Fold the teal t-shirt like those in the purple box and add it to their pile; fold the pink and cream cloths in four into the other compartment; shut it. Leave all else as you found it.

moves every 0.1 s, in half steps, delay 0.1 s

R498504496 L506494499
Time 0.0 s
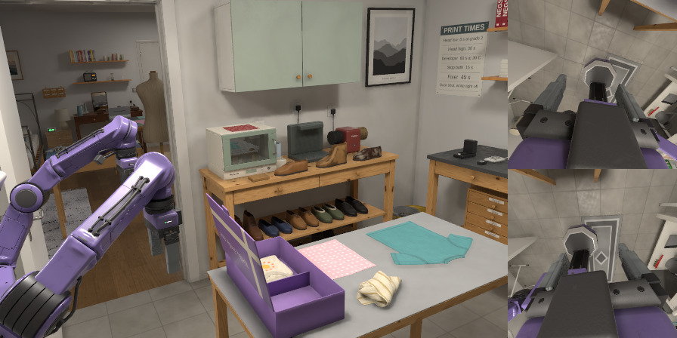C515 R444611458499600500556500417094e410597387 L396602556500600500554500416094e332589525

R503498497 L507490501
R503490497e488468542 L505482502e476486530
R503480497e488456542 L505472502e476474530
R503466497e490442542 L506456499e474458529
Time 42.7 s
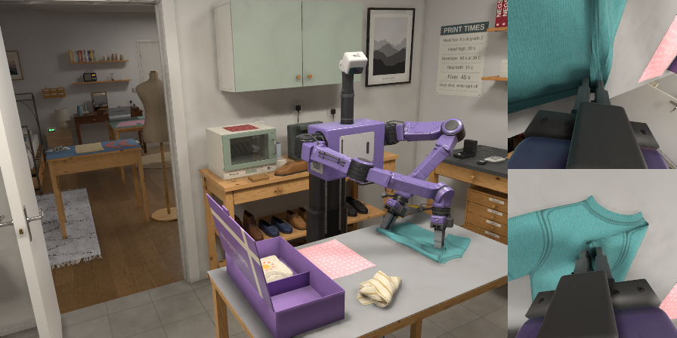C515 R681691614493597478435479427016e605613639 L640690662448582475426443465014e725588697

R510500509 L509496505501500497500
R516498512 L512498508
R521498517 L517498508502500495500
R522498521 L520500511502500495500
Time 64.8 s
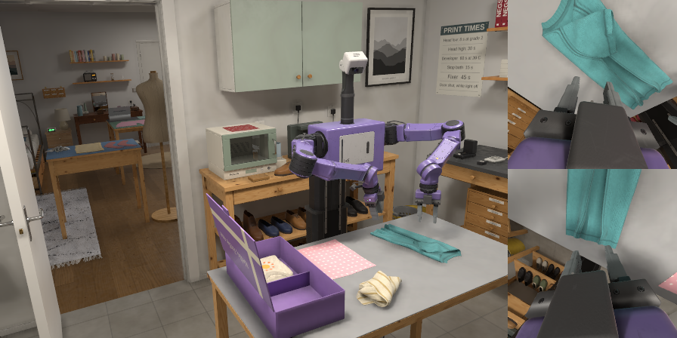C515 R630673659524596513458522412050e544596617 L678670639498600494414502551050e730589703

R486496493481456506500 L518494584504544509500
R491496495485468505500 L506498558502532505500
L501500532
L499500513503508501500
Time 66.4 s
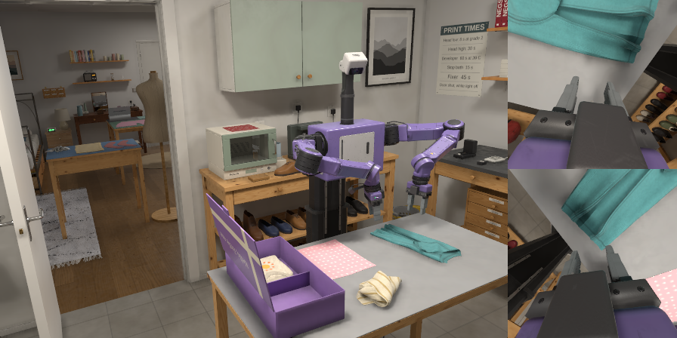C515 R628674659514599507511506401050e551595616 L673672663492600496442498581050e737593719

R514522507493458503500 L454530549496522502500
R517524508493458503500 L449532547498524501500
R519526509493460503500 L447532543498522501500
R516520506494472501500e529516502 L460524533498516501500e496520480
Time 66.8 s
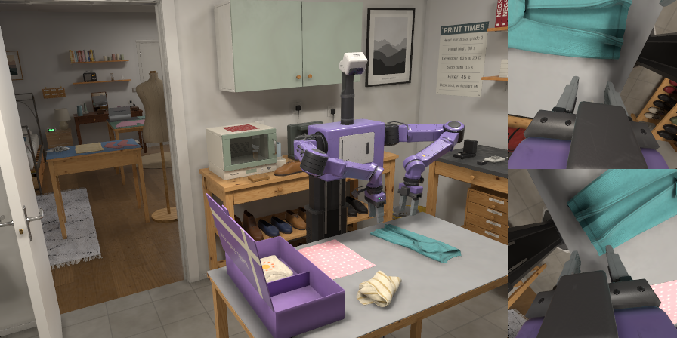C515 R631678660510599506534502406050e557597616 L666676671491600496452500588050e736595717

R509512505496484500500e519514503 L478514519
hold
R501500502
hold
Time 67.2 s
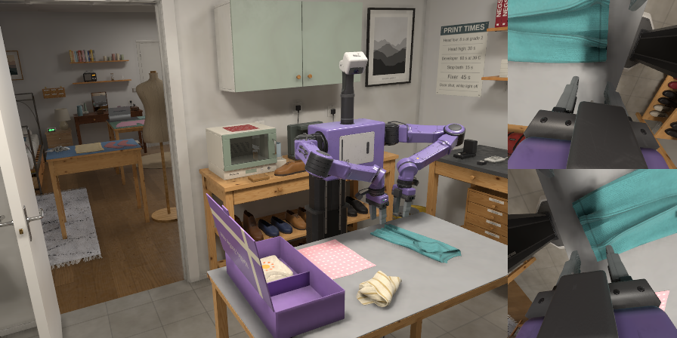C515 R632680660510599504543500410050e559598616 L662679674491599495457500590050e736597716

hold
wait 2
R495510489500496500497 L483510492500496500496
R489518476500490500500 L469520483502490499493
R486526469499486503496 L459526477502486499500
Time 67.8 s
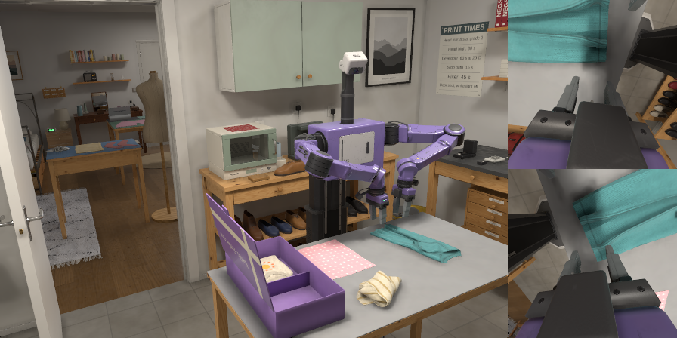C515 R632680660510599504544499410047e558599616 L661680674490599495456500590043e735598713

R485528465499484503492 L456528476501484497496
R487528471499484503500 L461528476499484498500
R491528475498484501496 L468528482499484498496
R493526484498484501500e487520501 L475526487500484500500e480522465
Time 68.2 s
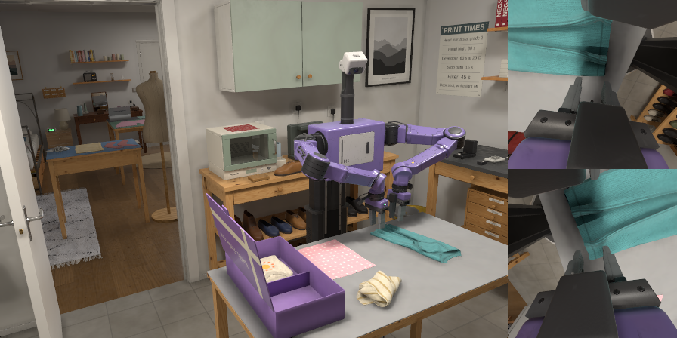C515 R630685654508600505552500415035e555601616 L654685670492600495448500585035e730599703

R494526487498484501500 L483526490500484500500
R496524491 L489524494
R499524494 L494524496
R501522497 L497524497
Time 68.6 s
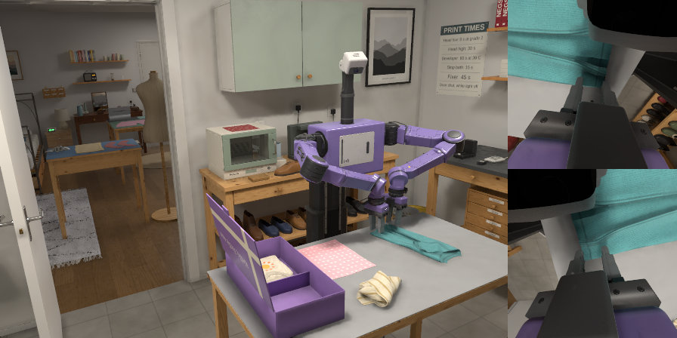C515 R629689652507600504558499418035e554604617 L651688668493600495442500582035e728603700

R502522499 L499522498
R501522502 L499522498
R501520502 L500520500
R502514499 L502514499
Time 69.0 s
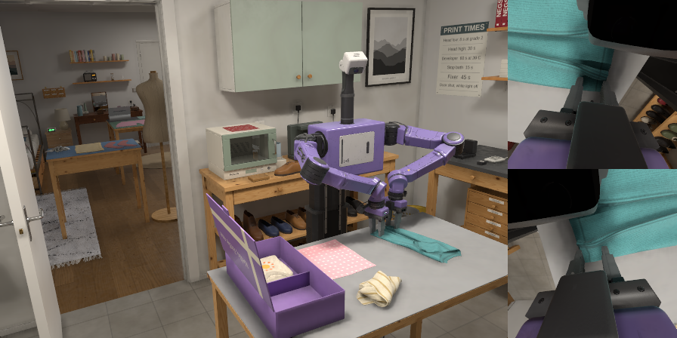C515 R629692652507600504558499419035e555605617 L651692668493600495442500581035e727604699

R503508497500500500496 L503508497500500500495
R505508496 L505504496
R504508494500500500495 L506504493502500499496
R506506493
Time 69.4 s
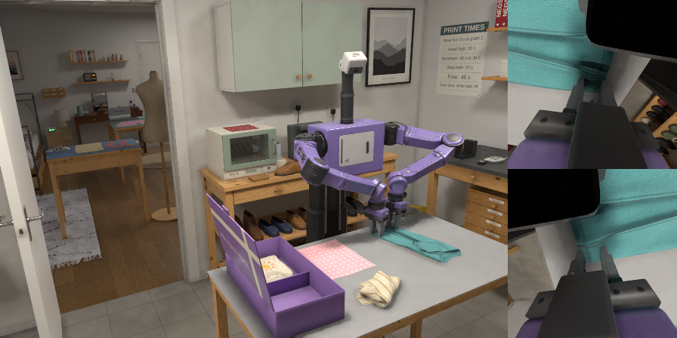C515 R629693652507600504558499419027e556605617 L651693668493600495442500581027e727605699

R505506491500500500496 L506504493500500500496
R505506491 L508504492
R505506491500500500495 L508504492500500500495
R505506491 L508504492
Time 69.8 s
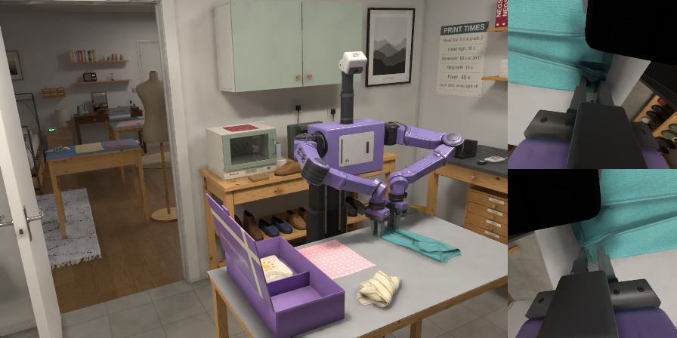C515 R630693652507600505558500419019e556605617 L652693667493600495442500581018e727604699

R505506491500500500496 L506504493500500500496
R506506489e501510502 L507504490
R508506488 L509504490
L509504490
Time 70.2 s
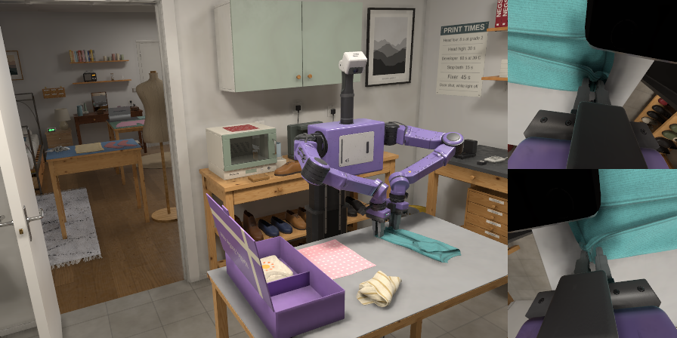C515 R631693651507600505558500419015e556606617 L652693666493600495442500582015e727604699

hold
hold
R502506495500500500492 L503504497500500500493
R503506497500500500492 L503504497500500500493
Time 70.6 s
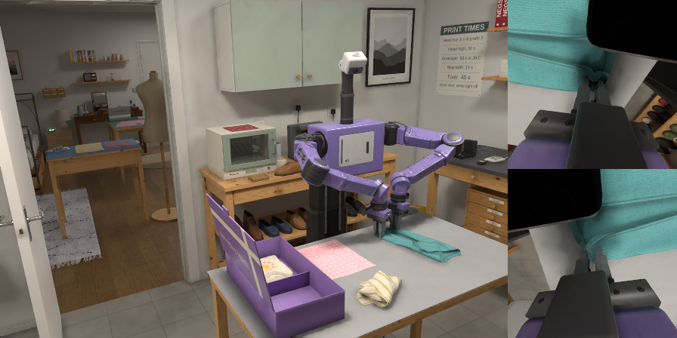C515 R631693650507600505558500419015e556606617 L653693665493600495442500582015e727604700

hold
R501506497 L502504499502500499495
hold
hold
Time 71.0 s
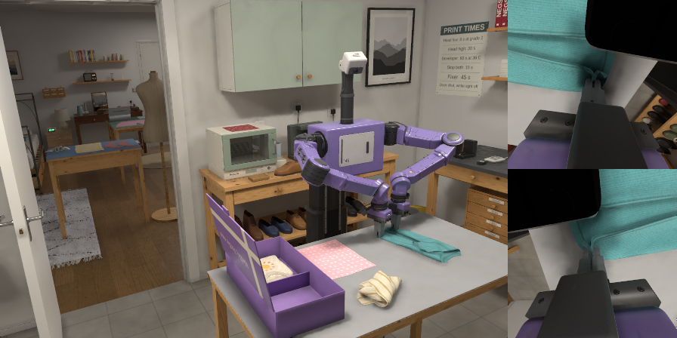C515 R631693650507600505558500419006e556606617 L653693665493600495442500582003e727604699

hold
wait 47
R502494495 L505490496e505498506
R505480491 L506476493e506494508
R509464490 L509462490e509482511
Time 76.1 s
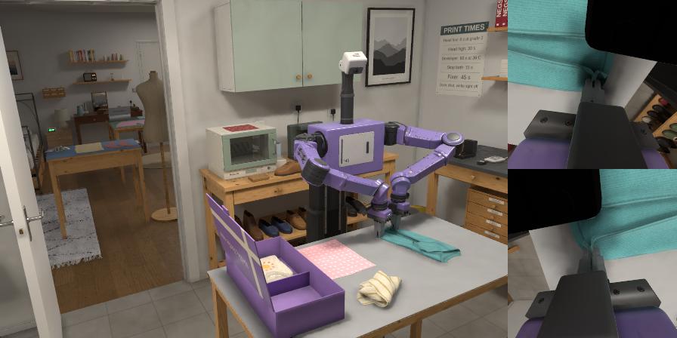C515 R631692649507600505558500419005e556605617 L654692665493600495442500582003e728604700

R509452490500500500495 L509452490
R510446487 L510446487
R512444484 L512444484
R517442479e499470498 L516442477
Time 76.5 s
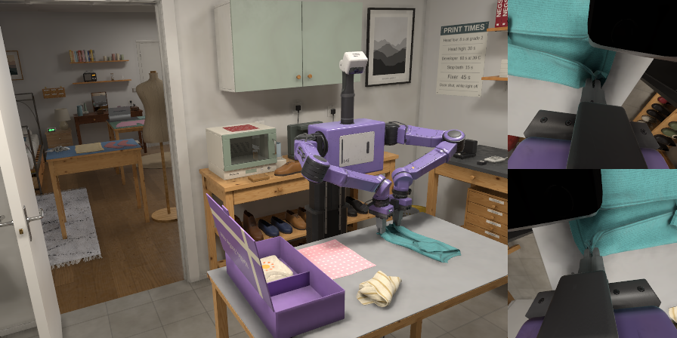C515 R633684647507600505559500419003e555600616 L655684663493600495442500582003e729599701

R519442474e499472498 L519442474
R524442470 L524440470
R527440466 L526440464498500501500
R529442463 L529442461e507474516
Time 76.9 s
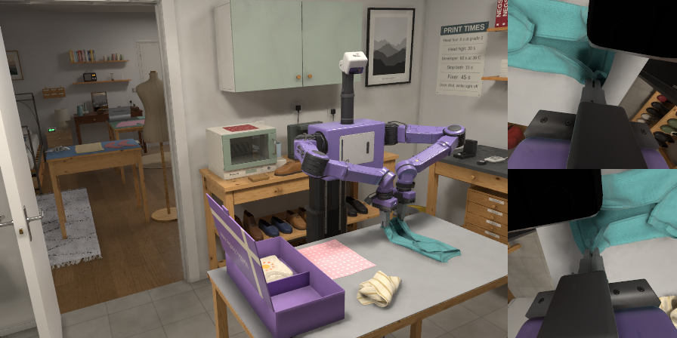C515 R636676643507600505558500419003e556596616 L658675659493600495442500582003e730593703

R533444457 L531444458e503478512
R538448452 L535446451e501480508
R540450447 L540450447e501480506
R543456444 L543456444e498488501
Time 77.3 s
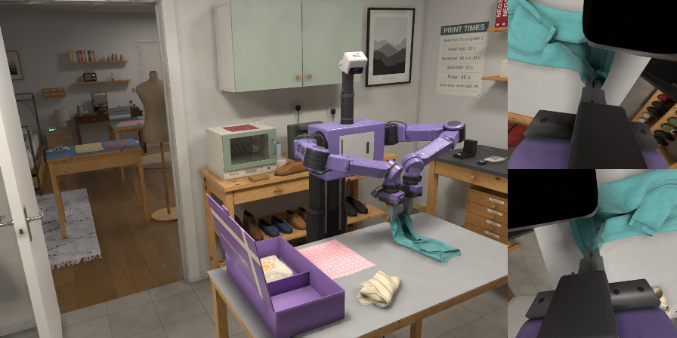C515 R641667636507600505558500419003e558592617 L663667652492600495442500582003e731590705

R544462441501500497500 L544462441
R548470439e528500503 L547470438
R549478437e530502504 L549478437
R549486437e539512504 L548486435
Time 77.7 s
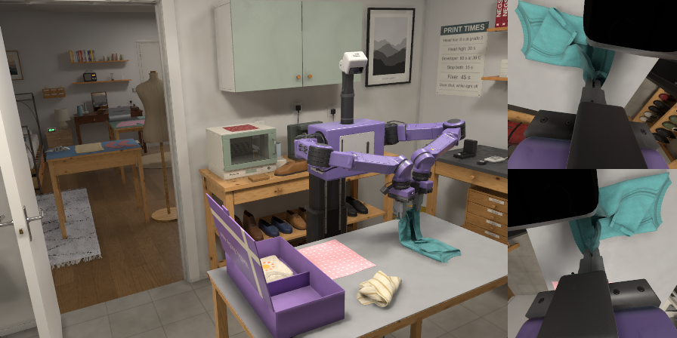C515 R649661626508600506559500419003e562591617 L670660641492600495442500582003e730589705

R548494435 L550494434
R549502437 L548504435
R547512438 L547512438498498501500
R546520440 L546520440
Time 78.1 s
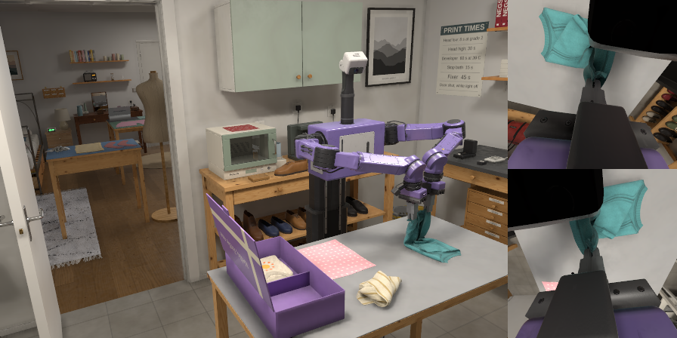C515 R656661615508600506559500419003e569593618 L678660631492600495442500582003e729589702

R544526441 L545526443e491528480
R542534446e549536516 L542532446e487528475
R537540451 L539538450e488534477
R533546455 L533544455e485528476
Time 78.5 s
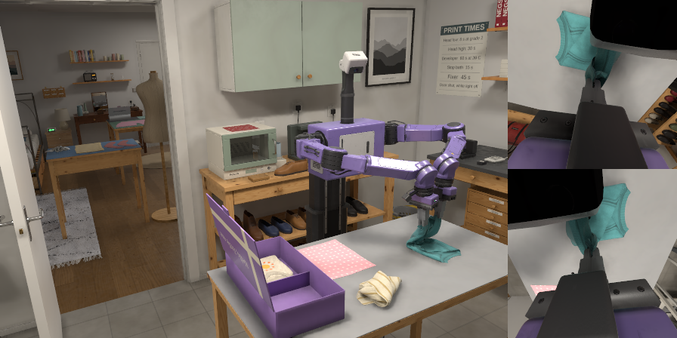C515 R662664607508600506559500419003e577597620 L684664623492600494442500581003e727593698

R530548458 L530546458e485528476
R528550464499500498500 L526550464
R525552467 L525552467
R520552471 L521554473
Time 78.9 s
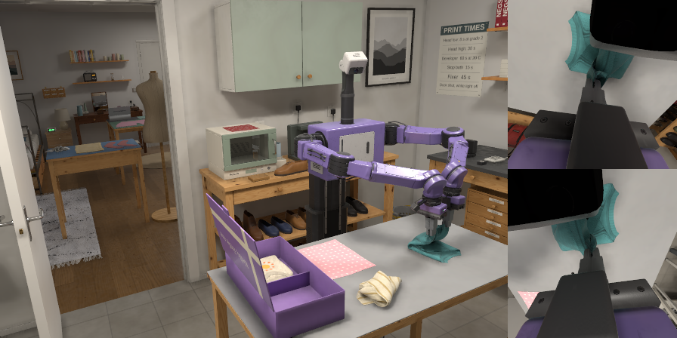C515 R667673600508599506559500419003e584603623 L689672615492600494442500581003e724598694

R518554477 L518552477
R513552481 L513552481
R511550486 L512548484498500501500
R510546487 L510546487e489532490
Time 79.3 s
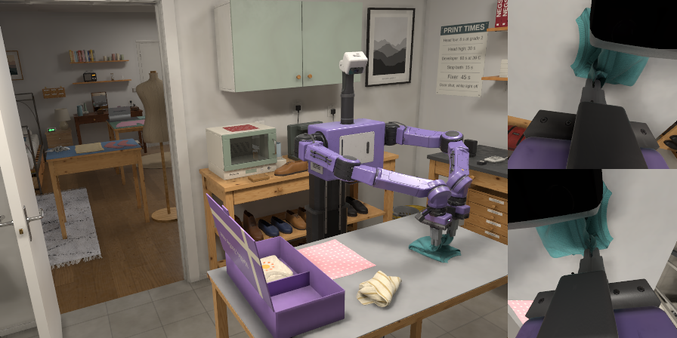C515 R669681597508599506559500419003e590608627 L691681612492599494442500581003e721602691

R507542490 L507542490
R506530493 L505530496
hold
hold
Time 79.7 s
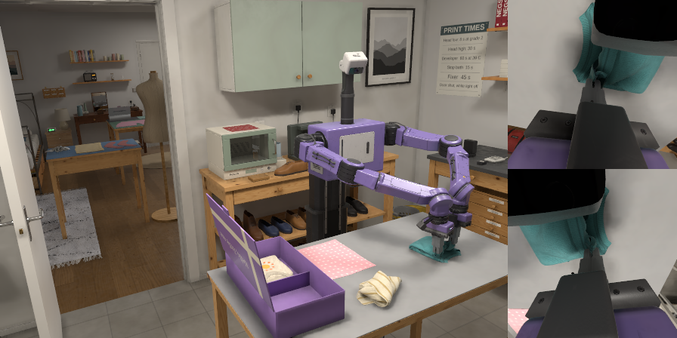C515 R671687595508599506559500419003e593611629 L692686611491599494442500581003e720605691

hold
hold
hold
hold
L500500500
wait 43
R500498500500500500512 L500498500500500500512
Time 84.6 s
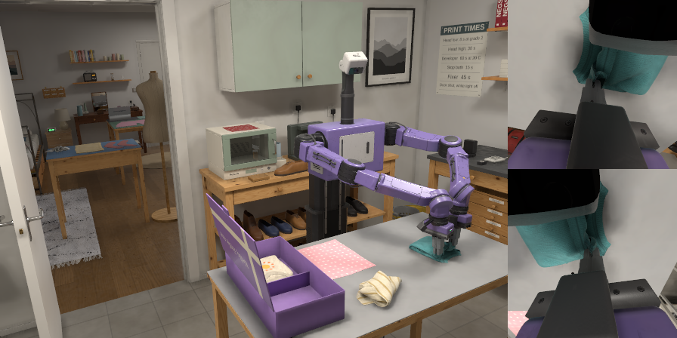C515 R671687595508599506559500419003e594611629 L692686611491599494442500581003e720606691

R500494500500500500527 L501494497500500500527
R501492497 L503492497
R502492495 L504492494
R507494490497500497500 L505494491499500498500
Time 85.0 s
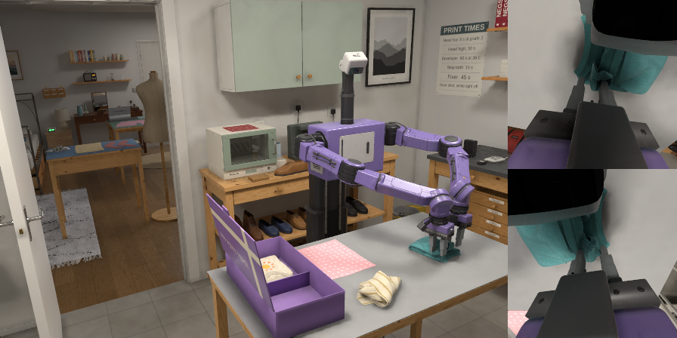C515 R671686595508599506559500419030e594611629 L692686610491599494442500581030e720605690

R511494486496500495500 L507496486496500495500
R515496480493500494500 L513496481493500494500
R518496477490500493500 L517496475493500494500
R519498474490500493500 L521496473493500494500
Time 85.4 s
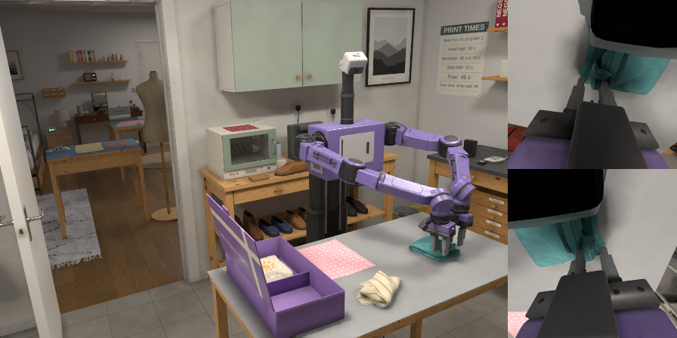C515 R673685592511599503559496419030e595611630 L694685608494599491442504581030e719605689

R519498474490502493500 L521498473493500494500
R518496477490500493500 L518498477491500495500
R513494481490500493504 L514494483491500495507
R507482490 L512484492
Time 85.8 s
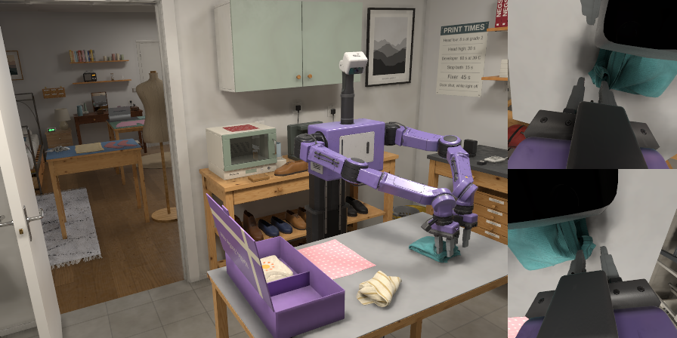C515 R675685588514599497558490419034e598611632 L697684604496599487442508581037e718605688

R499468498497500497507 L512470501497500497507e512490512
R494448505e467474471 L511452510e518482521
R487434510500500500505e459468466 L512438517499500498506
R484432514 L516434521
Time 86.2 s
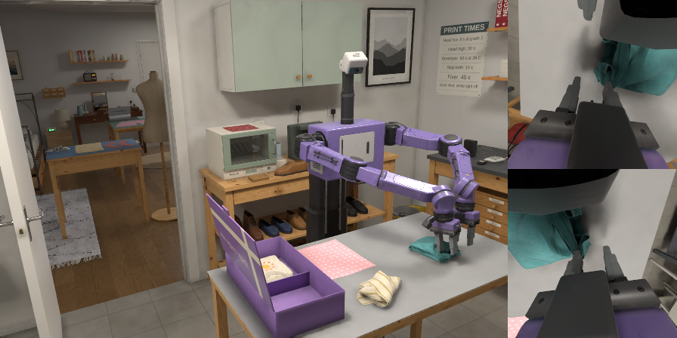C515 R675680588515599496558488420046e593607628 L699680604497599486442510581050e721602691

R484440518500500500503 L516436526500500500506
R484460523501500502500 L516446532503500501500
R485478526502500505504 L517456538504500500506
R487490530503500507500 L518466545506500499500
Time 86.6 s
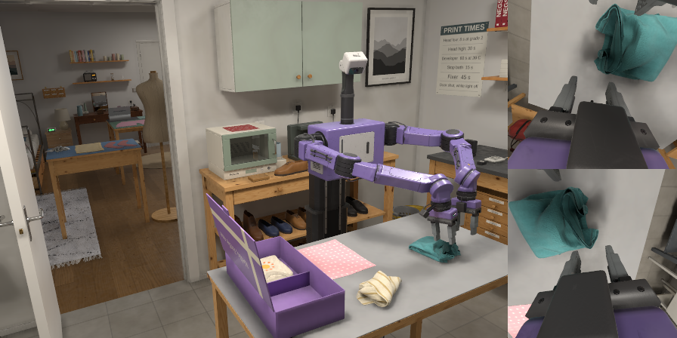C515 R672671592515599496558488420053e587602624 L702669609498599486442510581062e725597696

R487494534503500507503 L518468551508500499505
R485496540501502508500 L519472562508500499500
R485496544501500508504 L518472571508500499506e528484549
R483498551501500508500 L516474580509500500500e531488561
